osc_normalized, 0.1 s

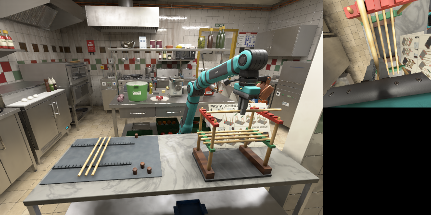R 737 -161 346, 0 0 -100, -94 33 0, 11. Base. Camera 1146 -753 589, -85 40 -34, 42 91 0

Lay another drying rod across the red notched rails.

[0.001, -0.001, -0.020, 0.000, 0.000, 0.000, 0.88, 0.000, 0.000, 0.000]
